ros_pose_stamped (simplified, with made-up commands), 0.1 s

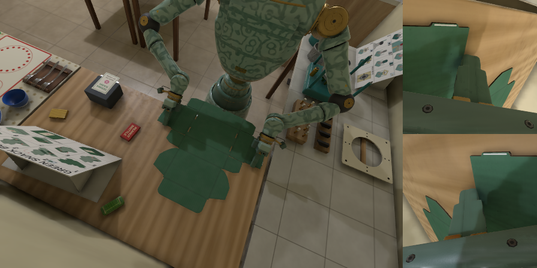R 530 -232 776, 73 -2 -69, -69 2 -73, 0. L 547 227 776, 72 1 -70, 70 -1 72, 0. Base. Camera 920 19 1587, -45 -8 -89, -38 92 12
right_pose: {position: {x: 0.5298, y: -0.2316, z: 0.7765}, orientation: {x: -0.641, y: 0.657, z: -0.284, w: 0.276}}
right_gripper: {position: 0.0000}
left_pose: {position: {x: 0.5474, y: 0.2269, z: 0.7764}, orientation: {x: 0.654, y: 0.648, z: 0.280, w: 0.272}}
left_gripper: {position: 0.0000}
base: {forward: 0.0000, left: 0.0000, turn_left: 0.000}

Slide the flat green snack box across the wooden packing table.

right_pose: {position: {x: 0.5183, y: -0.2317, z: 0.7785}, orientation: {x: -0.644, y: 0.658, z: -0.281, w: 0.272}}
left_pose: {position: {x: 0.5290, y: 0.2266, z: 0.7734}, orientation: {x: 0.657, y: 0.649, z: 0.275, w: 0.266}}
base: {forward: 0.0001, left: 0.0000, turn_left: 0.000}
